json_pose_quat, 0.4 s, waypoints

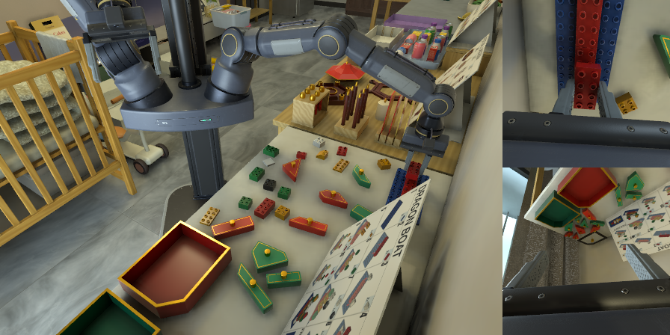R 494 -51 437, 63 12 -77, -19 98 0, 110. L 444 682 67, -1 -1 -100, -56 -83 1, 30. Base. Camera 1154 158 692, -78 4 -63, 8 100 -3
{"right": {"position": [0.494, -0.051, 0.437], "rotation": [0.337, -0.091, 0.937, 0.031], "gripper": 0.110}, "left": {"position": [0.444, 0.682, 0.067], "rotation": [0.004, 0.956, -0.295, -0.003], "gripper": 0.030}, "base": [0.000, 0.000, 0.000]}

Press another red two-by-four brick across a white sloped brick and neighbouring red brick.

{"left": {"position": [0.446, 0.686, 0.056], "rotation": [-0.001, 0.955, -0.295, -0.001], "gripper": 0.000}}
